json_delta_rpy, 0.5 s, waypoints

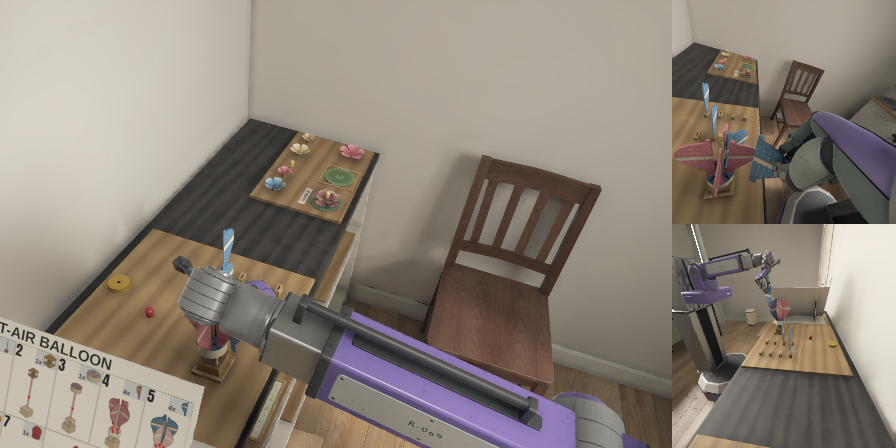R 591 -135 278, 25 -14 -96, -47 -88 0, 0, tips 15 40 122, 24 54 121, 7 54 122, -8 29 64, -17 31 57. Base. Camera 320 446 1026, 17 -76 -63, -94 -32 13

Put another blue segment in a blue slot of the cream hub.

{"arm": {"position": {"x": 50.4, "y": -15.2, "z": -40.9}, "rotation": {"roll": -1.6, "pitch": -3.2, "yaw": -13.9}, "thumb": {"thumb_x": 1.6, "thumb_y": 11.0, "thumb_z": -4.2}, "index": {"index_x": -1.0, "index_y": -5.5, "index_z": -1.8}, "middle": {"middle_x": -0.9, "middle_y": -5.3, "middle_z": -2.6}, "ring": {"ring_x": -0.4, "ring_y": 0.3, "ring_z": -1.2}, "little": {"little_x": 0.8, "little_y": -0.2, "little_z": 1.3}}, "base": {"forward": -0.1, "left": 0.0, "turn_left": 0.0}}
